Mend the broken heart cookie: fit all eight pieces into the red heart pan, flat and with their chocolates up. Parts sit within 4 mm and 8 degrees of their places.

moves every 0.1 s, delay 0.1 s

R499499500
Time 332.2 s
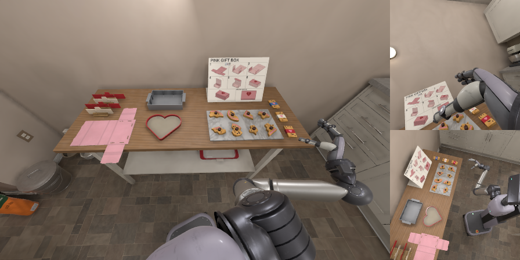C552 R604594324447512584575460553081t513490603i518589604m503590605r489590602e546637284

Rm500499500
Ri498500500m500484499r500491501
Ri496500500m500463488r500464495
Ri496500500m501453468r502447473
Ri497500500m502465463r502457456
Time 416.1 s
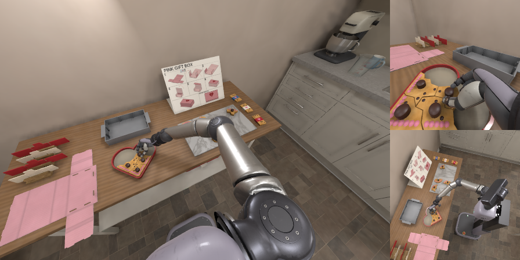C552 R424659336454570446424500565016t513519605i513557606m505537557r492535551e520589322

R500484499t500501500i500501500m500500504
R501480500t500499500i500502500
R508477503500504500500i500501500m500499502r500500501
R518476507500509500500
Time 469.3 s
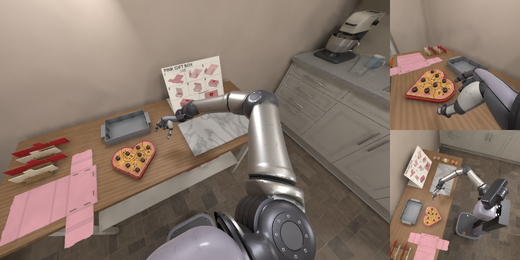C552 R458630348459569440416498555044t512501605i513577605m506537562r492534555e544564322

hold
hold
hold
hold
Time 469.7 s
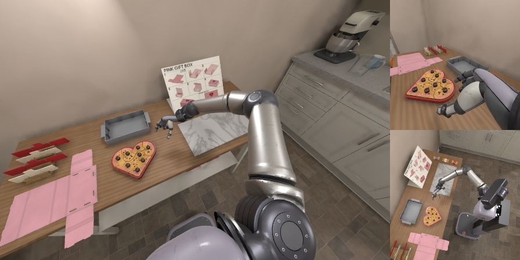C552 R458630348460569440416498555044t512501605i513577605m506537562r492534555e544564322

hold
hold
hold
hold
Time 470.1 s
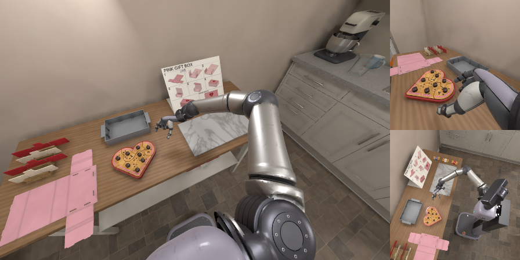C552 R458630348460569440416499555044t512501605i513577605m506537562r492534555e544564322

done
